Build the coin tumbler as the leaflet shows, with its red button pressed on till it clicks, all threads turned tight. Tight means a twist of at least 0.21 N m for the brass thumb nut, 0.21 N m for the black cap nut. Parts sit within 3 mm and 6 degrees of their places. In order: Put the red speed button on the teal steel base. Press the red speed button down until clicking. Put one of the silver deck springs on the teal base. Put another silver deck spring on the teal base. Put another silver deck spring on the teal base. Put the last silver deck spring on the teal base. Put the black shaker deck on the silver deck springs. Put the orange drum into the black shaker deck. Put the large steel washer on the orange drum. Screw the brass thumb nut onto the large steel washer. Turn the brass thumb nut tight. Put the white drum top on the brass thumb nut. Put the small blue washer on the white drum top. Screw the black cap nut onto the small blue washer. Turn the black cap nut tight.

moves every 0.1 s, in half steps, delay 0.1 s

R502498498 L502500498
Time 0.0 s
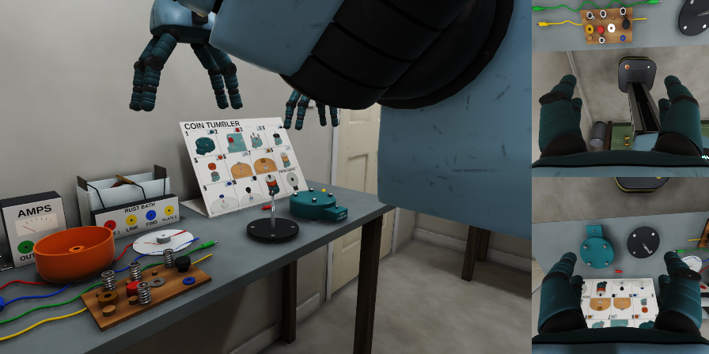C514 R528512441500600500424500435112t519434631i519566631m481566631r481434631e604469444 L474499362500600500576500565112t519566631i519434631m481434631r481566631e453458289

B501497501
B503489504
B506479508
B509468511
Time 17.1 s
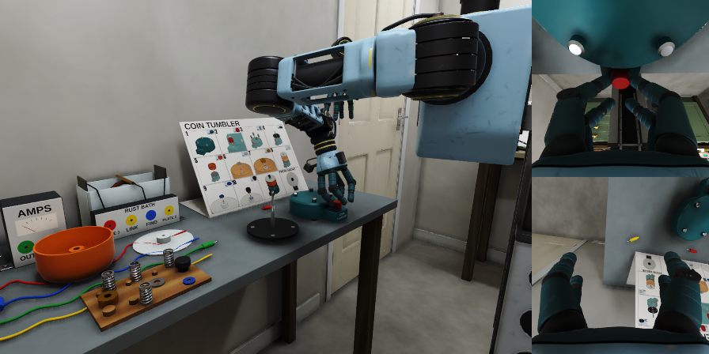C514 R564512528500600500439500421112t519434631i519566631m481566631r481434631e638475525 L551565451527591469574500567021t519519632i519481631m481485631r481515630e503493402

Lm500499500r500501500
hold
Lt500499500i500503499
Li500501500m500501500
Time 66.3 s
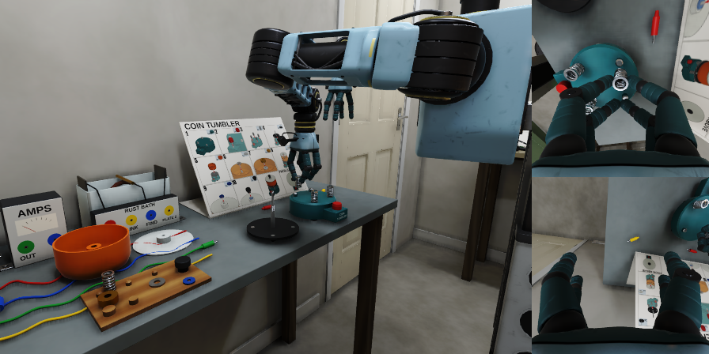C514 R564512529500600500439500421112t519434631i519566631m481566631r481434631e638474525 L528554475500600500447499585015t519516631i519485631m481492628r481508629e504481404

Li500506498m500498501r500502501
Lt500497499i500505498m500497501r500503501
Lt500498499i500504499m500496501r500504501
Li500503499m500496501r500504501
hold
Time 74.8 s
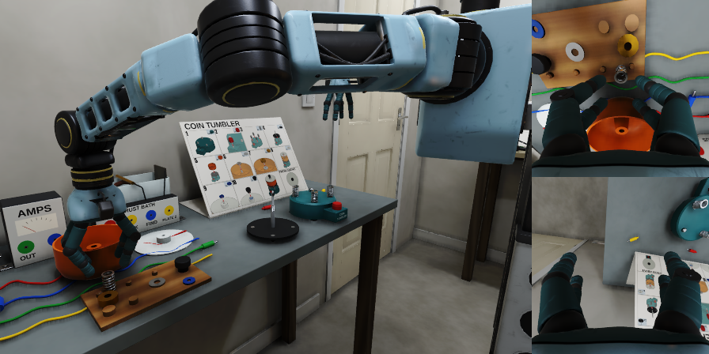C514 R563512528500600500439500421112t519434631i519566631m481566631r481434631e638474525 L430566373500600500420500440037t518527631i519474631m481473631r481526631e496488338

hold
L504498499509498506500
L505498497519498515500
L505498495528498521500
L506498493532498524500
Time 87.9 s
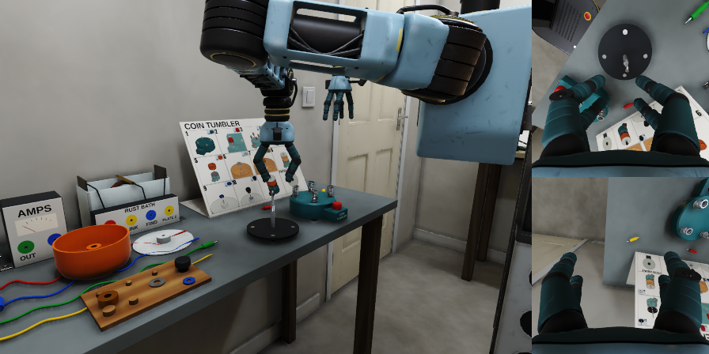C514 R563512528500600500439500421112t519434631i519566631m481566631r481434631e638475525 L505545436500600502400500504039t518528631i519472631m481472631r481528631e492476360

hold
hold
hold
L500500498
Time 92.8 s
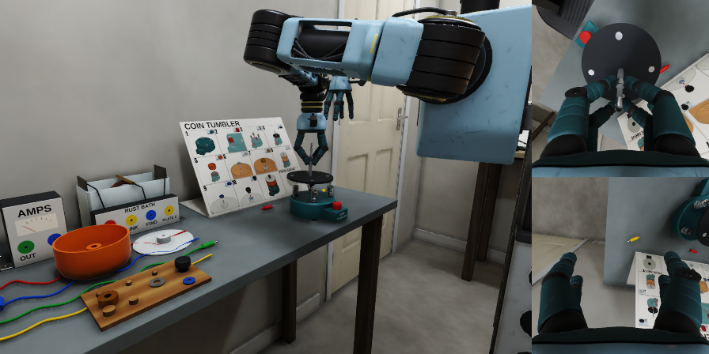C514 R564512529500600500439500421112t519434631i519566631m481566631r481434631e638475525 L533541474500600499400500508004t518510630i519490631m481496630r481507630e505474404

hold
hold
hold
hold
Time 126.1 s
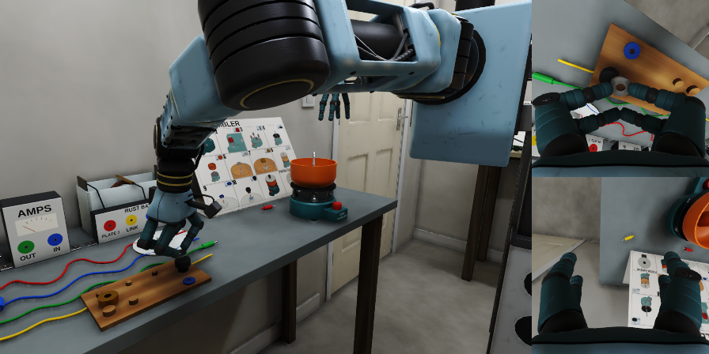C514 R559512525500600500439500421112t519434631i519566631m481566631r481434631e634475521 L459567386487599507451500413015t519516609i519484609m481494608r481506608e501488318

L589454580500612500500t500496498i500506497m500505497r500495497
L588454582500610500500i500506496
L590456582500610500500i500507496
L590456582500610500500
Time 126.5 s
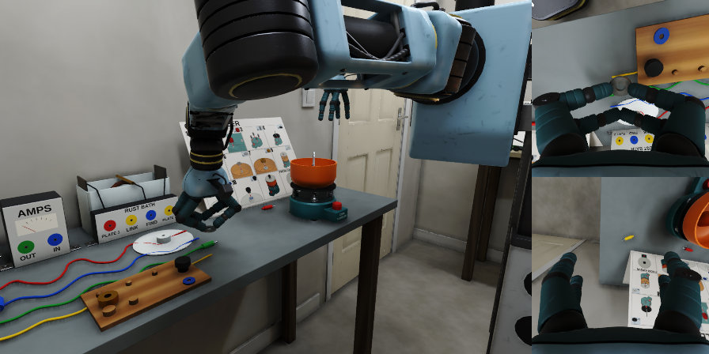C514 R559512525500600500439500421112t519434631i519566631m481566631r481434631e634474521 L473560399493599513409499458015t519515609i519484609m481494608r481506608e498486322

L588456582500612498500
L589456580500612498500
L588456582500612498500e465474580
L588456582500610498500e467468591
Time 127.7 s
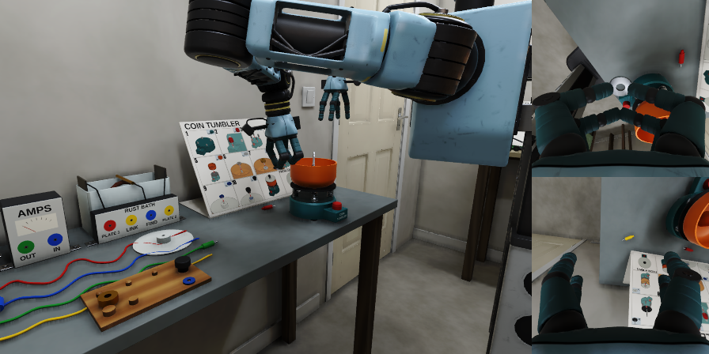C514 R559512525500600500439500421112t519434631i519566631m481566631r481434631e634474521 L516538441515599501487501599015t519516609i519485609m481494608r481506608e487475370

L591456580502612498500
L591456580502610500500
L589458578502608500500
L584466572502600498500
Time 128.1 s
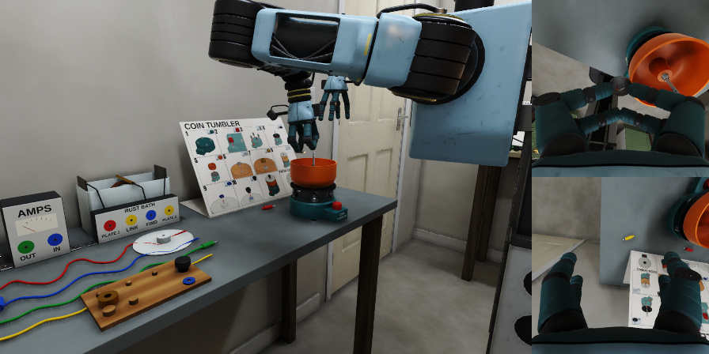C514 R559512525500600500439500421112t519434631i519566631m481566631r481434631e634474521 L530531454513599492548501588015t519516609i519485609m481494608r481506608e494473391

L562496553502574498500
L537524529502546498500
L514532509
Li500506497m500504497r500496497
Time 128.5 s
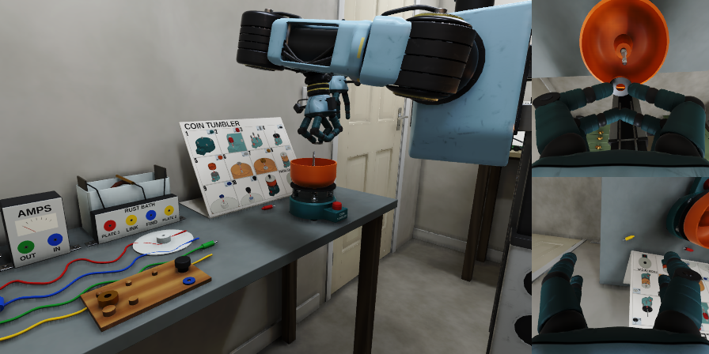C514 R560512525500600500439500421112t519434631i519566631m481566631r481434631e634474521 L539531463509599487579501561015t519516609i519485609m481494608r481506608e500475401

Lt500498499i500504498m500502499r500498499
Li500503498
L500500498
Lm500502499
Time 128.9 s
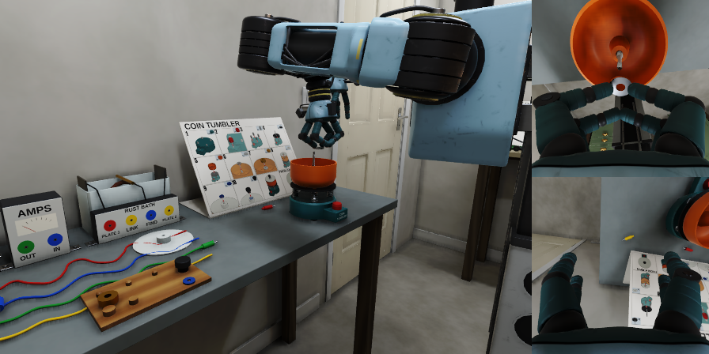C514 R559512525500600500439500421112t519434631i519566631m481566631r481434631e634474521 L540533463509599488580500560015t519516609i519485609m481494608r481506608e500475401

hold
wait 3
L499500496
hold
hold
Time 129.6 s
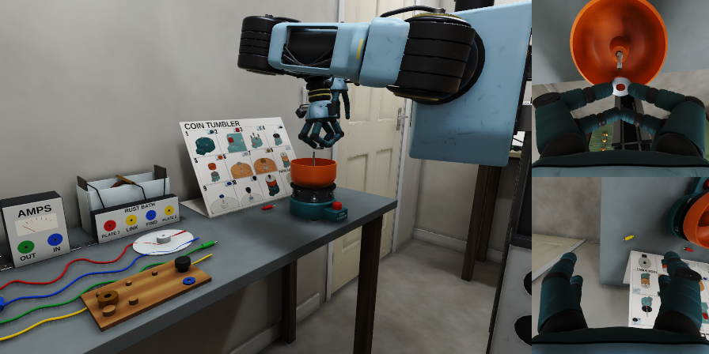C514 R559512525500600500439500421112t519434631i519566631m481566631r481434631e634474521 L539533463509599488580500560015t519516609i519485609m481494609r481506609e500476401

hold
L501498496
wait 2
L495500503500500502500
L490502510
L484504515
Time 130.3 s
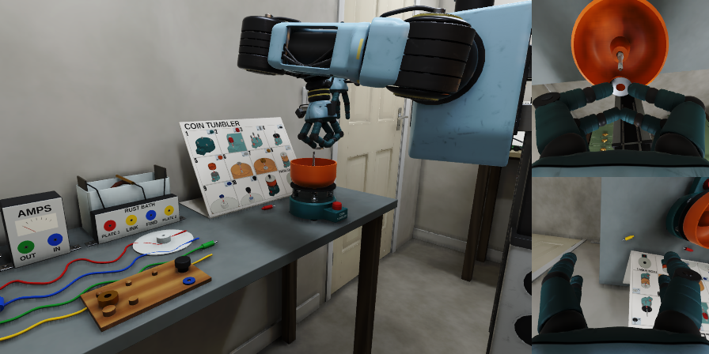C514 R559512525500600500439500421112t519434631i519566631m481566631r481434631e634474521 L539533464509599488580500560015t519516609i519485609m481494609r481506609e500475402

L484504515
L490506510
L495508503e505494505
L500508498e503494503
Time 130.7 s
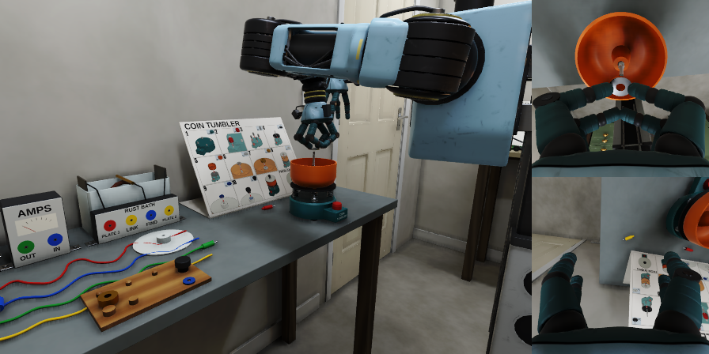C514 R559512525500600500439500421112t519434631i519566631m481566631r481434631e634474521 L537534466508599488580501560015t519516609i519485609m481494609r481506609e501476403

L501506496e502498502
L501508496
L500510498
L500518498
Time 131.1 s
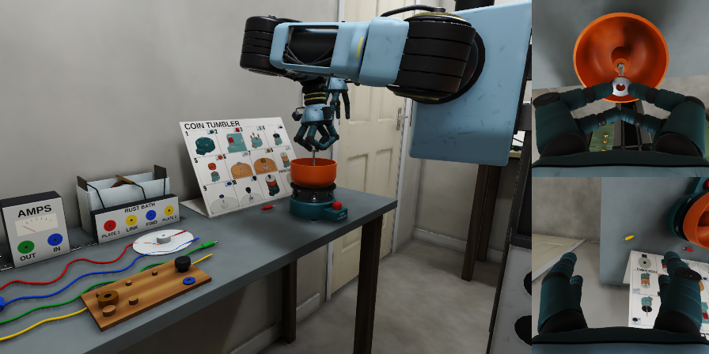C514 R559512525500600500439500421112t519434631i519566631m481566631r481434631e634474521 L537536466508599488580501560015t519516609i519485609m481494609r481506609e501476403

L500526498
L501532496
L501536496
L501538496
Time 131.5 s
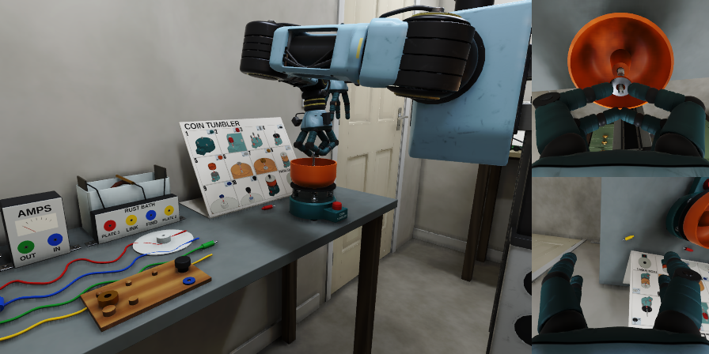C514 R559512525500600500439500421112t519434631i519566631m481566631r481434631e634474521 L537540466508599488580501560015t519516609i519485609m481494609r481506609e501478403

L500538498
L498532498
L498526498
L501518496
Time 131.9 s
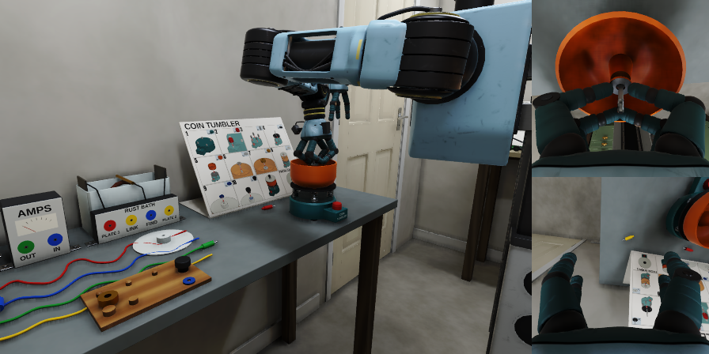C514 R559512525500600500439500421112t519434631i519566631m481566631r481434631e634474521 L537546466508599488580501560015t519516609i519485609m481494609r481506609e501481404

L501508496
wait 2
Lt500499499i500502499r500499499
Lt500499500i500501500m500501500
Lt500501500i500499500m500499500r500501500
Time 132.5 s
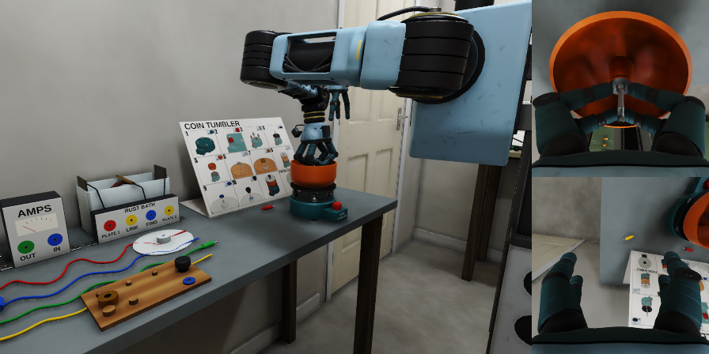C514 R559512525500600500439500421112t519434631i519566631m481566631r481434631e634474521 L537547466508599488580501560015t519516609i519485609m481494609r481506609e501481404

Lt500503500i500496500m500496500r500503500
Lt500506500i500494500m500494500r500505500
Lt500504500i500496500m500488500r500512500
Lt500502500r500511500
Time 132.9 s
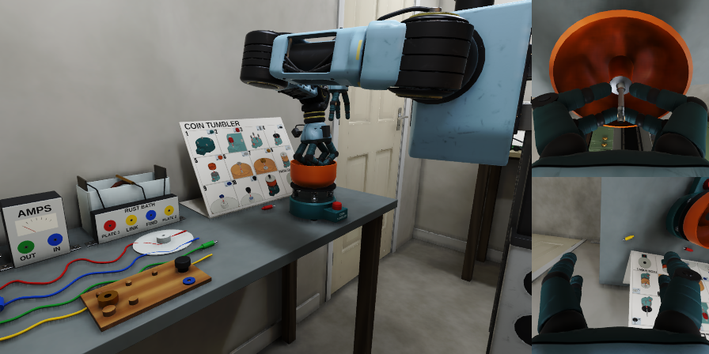C514 R559512525500600500439500421112t519434631i519566631m481566631r481434631e634474521 L537547466508599488580501560022t519519609i519481609m481490609r481510609e501481404

Lm500492500
hold
hold
hold
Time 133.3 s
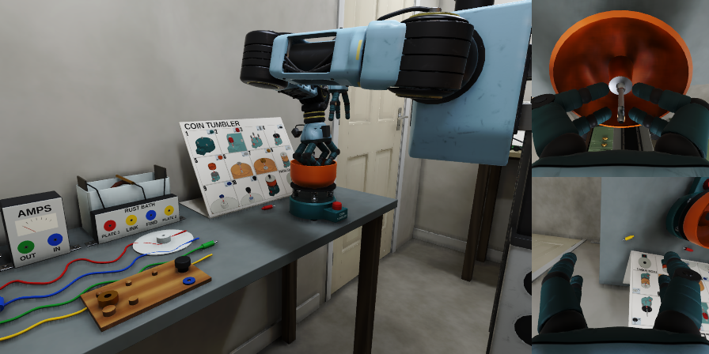C514 R559512525500600500439500421112t519434631i519566631m481566631r481434631e634474521 L537547466508599488580501560024t519520609i519480609m481480609r481520609e501481404

L501474496t500501500i500499500m500499500r500502500
L499446496m500499500
L494412490500498500500r500501500
L486394480500494500500
L461410454502482502500
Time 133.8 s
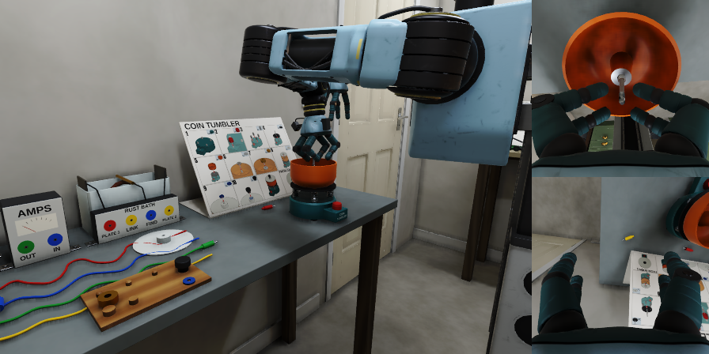C514 R559512525500600500439500421112t519434631i519566631m481566631r481434631e634474521 L536538466508599488579501561026t519521609i519479609m481479609r481521609e500476402

L434438428502470502500
L413470406502462502500
L403486394502458502500
L400496391502456502500
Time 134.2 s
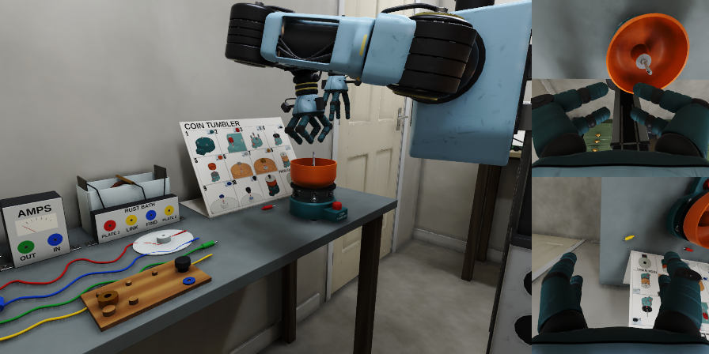C514 R559512525500600500439500421112t519434631i519566631m481566631r481434631e634474521 L526528455509599491569500573026t519521609i519479609m481479609r481521609e492472385

L400498389502456502500
L400500391501456504500e475504365
L400500389501456504500e487504366
L400502391499456504500e497508368
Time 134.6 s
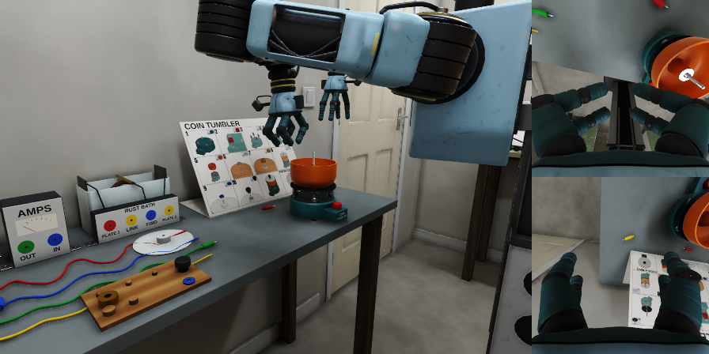C514 R559512525500600500439500421112t519434631i519566631m481566631r481434631e634474521 L510528438509599495549500587026t519521609i519479609m481479609r481521609e487473363

L400502389499456504500e506514372
L400502391499456504500e514518382
L400500391499456504500e522520386
L400500391499456504500e527520398
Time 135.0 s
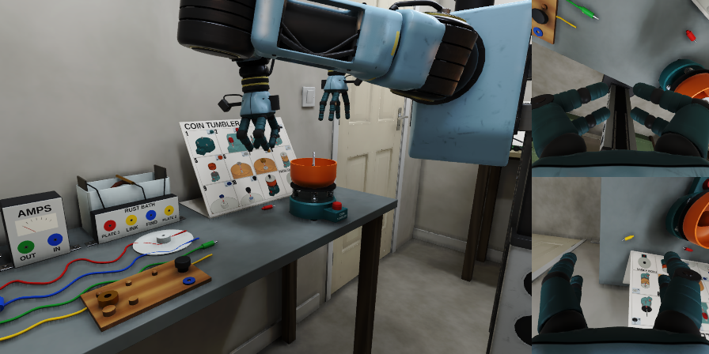C514 R559512525500600500439500421112t519434631i519566631m481566631r481434631e634474521 L493528420508600498526500597026t519521609i519479609m481479609r481521609e489476342

L402500392499456504500e531518407
L402502392499456506500
L400502391499454506500
L400502391499454506500
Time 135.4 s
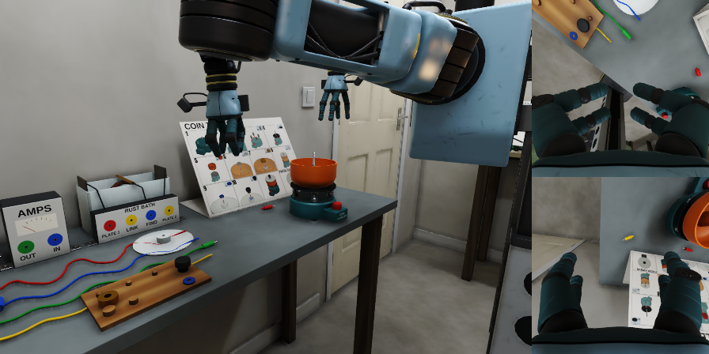C514 R559512525500600500439500421112t519434631i519566631m481566631r481434631e634474521 L477528403506600500502499600026t519521609i519479609m481479609r481521609e495479327

L400500391499454506500
L400500391497456505500
L400500391497456505500
L400506391497456505500
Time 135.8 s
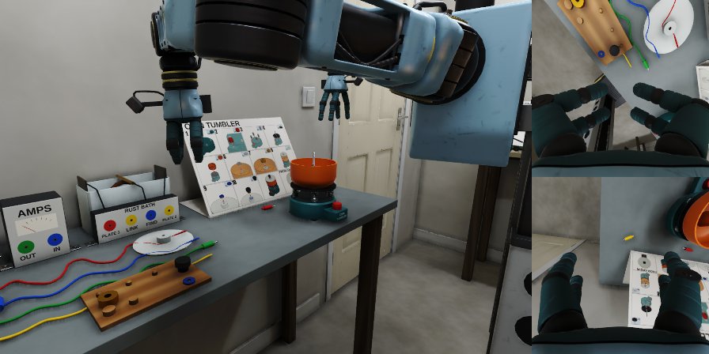C514 R559512525500600500439500421112t519434631i519566631m481566631r481434631e634474521 L461528386504600501476500597026t519521609i519479609m481479609r481521609e500482319

L404514392497456505500
L409534397497458505500
L415556405497462505500
L431586425497470505500
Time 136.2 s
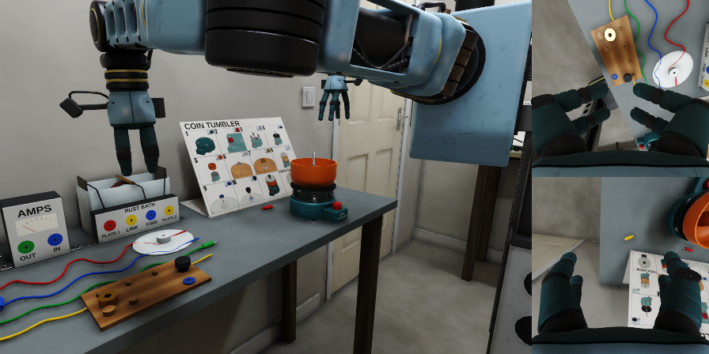C514 R559512525500600500439500421112t519434631i519566631m481566631r481434631e634474521 L446531369502600501454500589026t519521609i519479609m481479609r481521609e501484317

L449612443497476503500
L469632464497486503500
L486640480
L496642491e486516517
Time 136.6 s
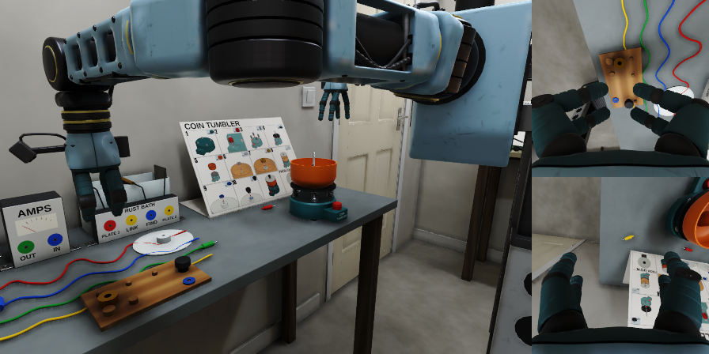C514 R559512525500600500439500421112t519434631i519566631m481566631r481434631e634474521 L437549360501600500443500582026t519521609i519479609m481479609r481521609e500486318

L501636496e480514524
L503616497
L503592497
L503556497
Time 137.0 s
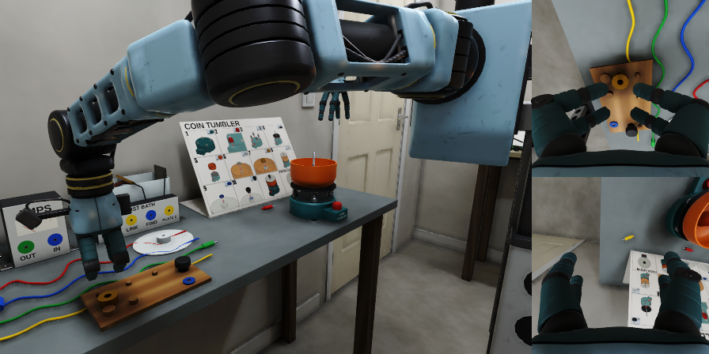C514 R559512525500600500439500421112t519434631i519566631m481566631r481434631e634474521 L437570360501600500443500582026t519521609i519479609m481479609r481521609e498489322

L502528498
hold
hold
hold
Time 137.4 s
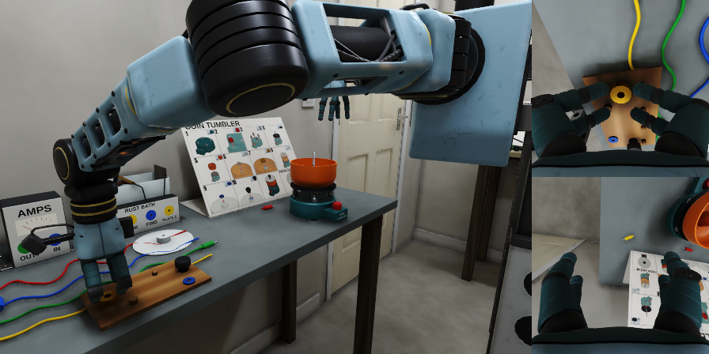C514 R559512525500600500439500421112t519434631i519566631m481566631r481434631e634474521 L437575359500600500443500582026t519521609i519479609m481479609r481521609e497489323

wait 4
L504498501
L503498503
hold
hold
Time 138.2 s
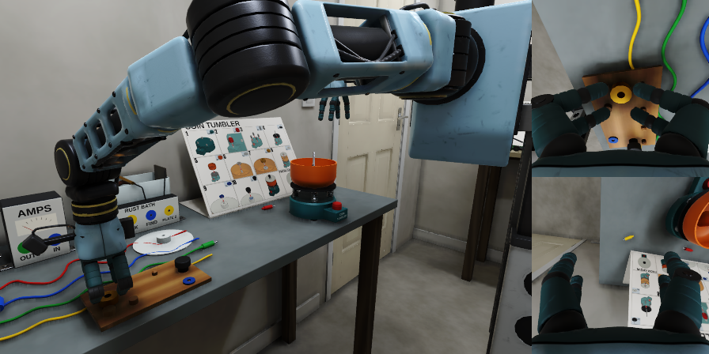C514 R559512525500600500439500421112t519434631i519566631m481566631r481434631e634474521 L437575360500600500443500582026t519521609i519479609m481479609r481521609e497489323

hold
L502512500500498500500m500501500
L502524500500496500500t500498499i500504498m500504498r500496498
L502528500t500499500i500501500m500501500r500499500
L500524500t500497499i500505498m500504498r500495498
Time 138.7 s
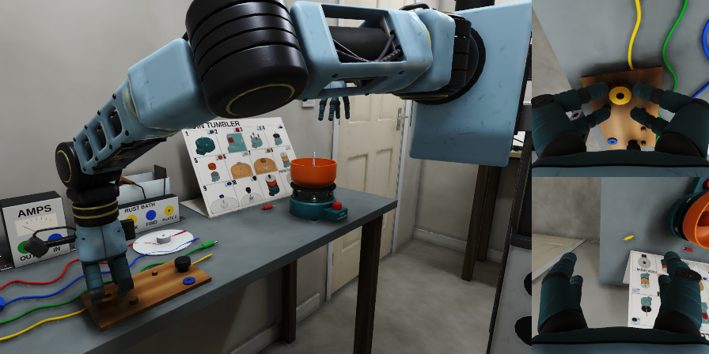C514 R559512525500600500439500421112t519434631i519566631m481566631r481434631e634474521 L437577360500600500442500581024t519521609i519480608m481481609r481520608e496490324

Lt500499501i500500501m500499501r500500501
L502506498
Lr500502501
hold
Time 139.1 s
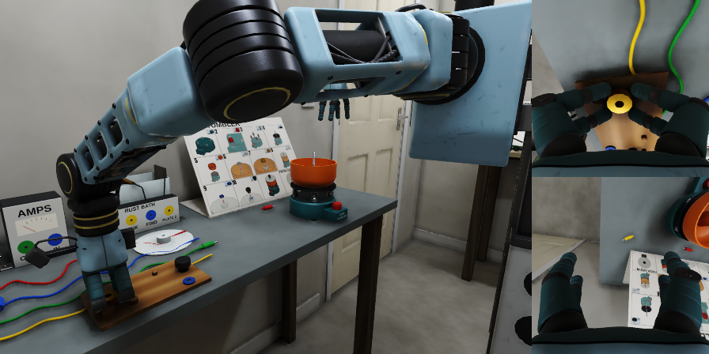C514 R559512525500600500439500421112t519434631i519566631m481566631r481434631e634474521 L437580360500600500441500581022t519519609i519481609m481481609r481518609e496491324

hold
Lt500495499i500505500m500505500r500495500
Lr500495500
Lt500495500
Lt500495500i500505500m500505500r500495500
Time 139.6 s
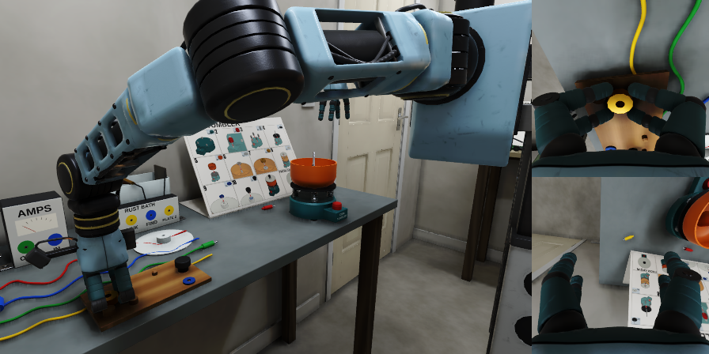C514 R559512525500600500439500421112t519434631i519566631m481566631r481434631e634474521 L437580360500600500441500581013t519515609i519485609m481485609r481515609e496491324

Lt500495500i500505500m500505500r500495500
Lt500499500i500501500m500501500r500499500
Lt500497498i500505497m500505497r500495497
Lt500495496i500508494m500508494r500492494
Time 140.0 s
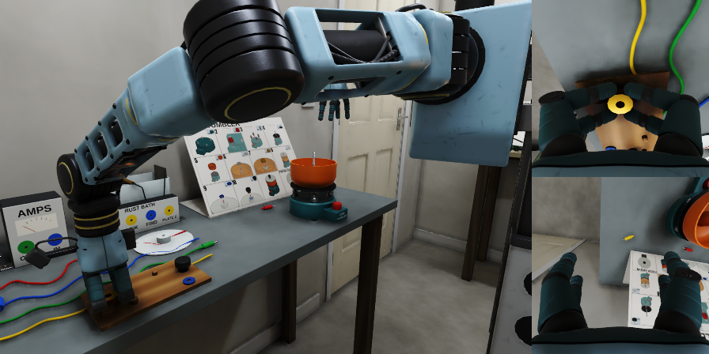C514 R559512525500600500439500421112t519434631i519566631m481566631r481434631e634474521 L437580360500600500441500581007t519512609i519488609m481489609r481512609e496491324

Lt500496497i500506496m500505496r500495496
Lm500504497r500496497
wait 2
L505472503500498500500m500503499r500497499
L514450511500494500500i500503498m500502499
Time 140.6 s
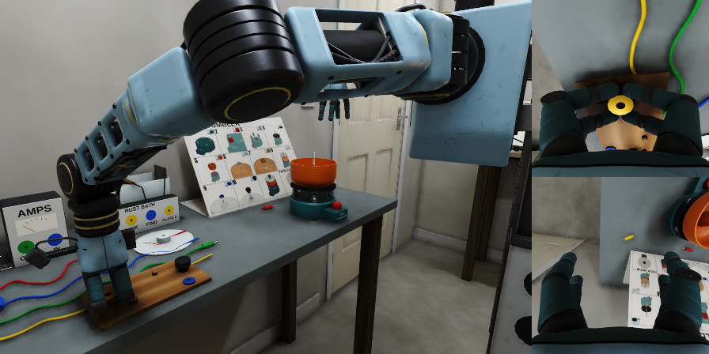C514 R559512525500600500439500421112t519434631i519566631m481566631r481434631e634474521 L437580360500600500441500581003t519510607i519491607m481491607r481509607e496491324

L538438539500482500500t500498499r500498499
L564442570500472500500m500503498r500497498
L585448593500462500500i500504497
L595454604500458500500t500497498m500504497r500496497
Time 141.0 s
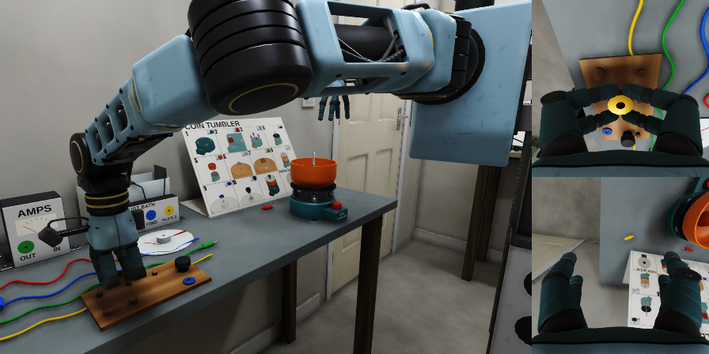C514 R559512525500600500439500421112t519434631i519566631m481566631r481434631e634474521 L443571367499600500433500575003t519510608i519491607m481491607r481509607e499488321

L600456609500456498500i500505497
L600456609500456498500
L602456609500454498500i500504497e478486532
Re498496500 L602456609500454498500m500503498e474484543
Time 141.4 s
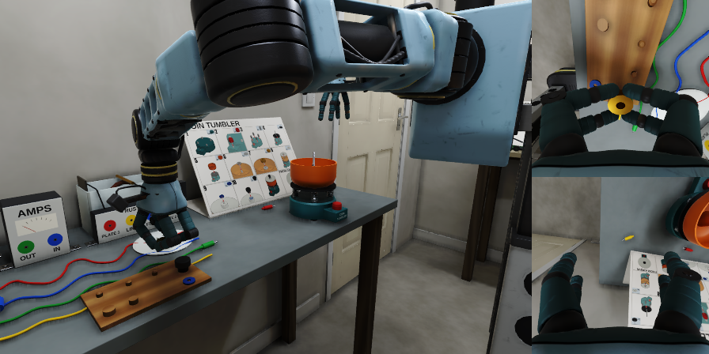C514 R559512525500600500439500421112t519434631i519566631m481566631r481434631e634474521 L458564384499600500417499556003t519510608i519491607m481491607r481509607e497487322

L602456609500454498500e470482553
L603458607500456498500e467486562
L601456607500456498500e466480576
L603458607500456498500
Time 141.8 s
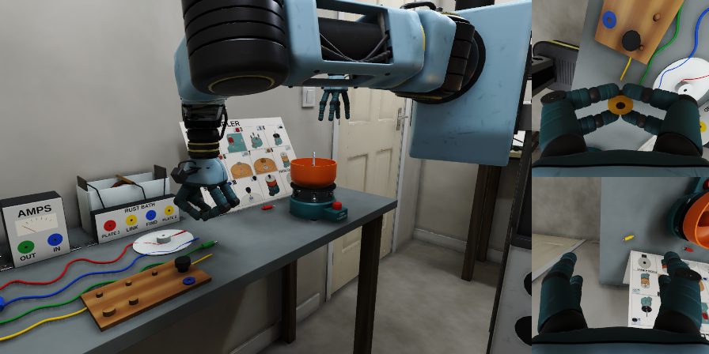C514 R559512525500600500439500421112t519434631i519566631m481566631r481434631e634474521 L474557402499600499406499533003t519510607i519491607m481491607r481509607e492484332

L600456609500454498500
L602456609502454498500
L603456607502454498500
L603458607502456498500
